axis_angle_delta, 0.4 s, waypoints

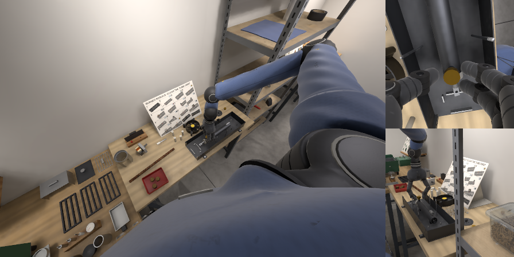R 528 -327 929, 0 0 -100, -100 3 0, 31, tips 0 -27 177, 15 25 178, -15 26 178. Base. Head -24 55. Camera 122 -37 1727, 52 -23 -82, -41 -91 0

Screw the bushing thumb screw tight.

position: -0.1 0.2 0.1; rotation: 0.00 0.00 1.00 44.6; thumb: 0.0 0.0 0.0; index: 0.0 0.0 0.0
base: 0.0 0.0 0.0
